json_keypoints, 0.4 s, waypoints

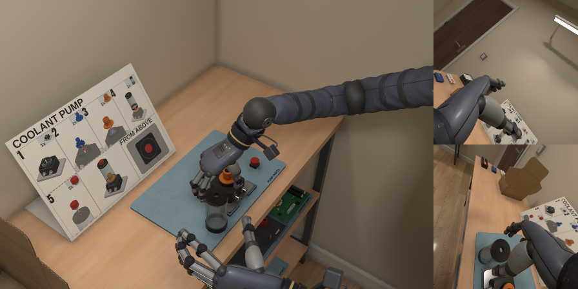R 592 -81 998, -1 0 -100, 81 59 0, 79, tips 15 -1 124, 23 93 125, 6 93 125, -10 40 66, -21 39 59. L 532 206 1227, 60 -79 11, -77 -61 -19, 96, tips 15 12 123, 21 -106 124, 4 -106 125, -13 -107 122, -28 -104 102. Camera 426 673 1860, 16 -72 -68, -97 -23 0
{"right": {"points": [593.0, -81.1, 1117.7, 552.4, -110.2, 997.9, 632.4, -52.2, 997.4], "thumb": [15.3, -0.8, 124.4], "index": [23.3, 92.7, 125.4], "middle": [6.0, 93.4, 125.3], "ring": [-10.1, 40.1, 65.8], "little": [-21.3, 38.9, 59.2]}, "left": {"points": [459.8, 301.1, 1213.2, 487.2, 170.7, 1215.7, 576.3, 241.5, 1238.3], "thumb": [15.0, 12.0, 123.1], "index": [21.1, -105.6, 124.2], "middle": [4.0, -106.2, 125.3], "ring": [-12.6, -106.9, 121.5], "little": [-28.1, -104.4, 102.2]}}

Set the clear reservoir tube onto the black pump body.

{"right": {"points": [600.6, -82.3, 1087.0, 566.6, -106.8, 967.1, 633.9, -58.1, 966.9], "thumb": [15.3, 11.7, 124.4], "index": [23.3, 85.8, 125.6], "middle": [6.0, 86.4, 125.3], "ring": [-10.0, 40.1, 64.8], "little": [-21.3, 38.9, 58.2]}, "left": {"points": [460.0, 301.2, 1213.1, 487.4, 170.8, 1215.6, 576.5, 241.5, 1238.2]}}
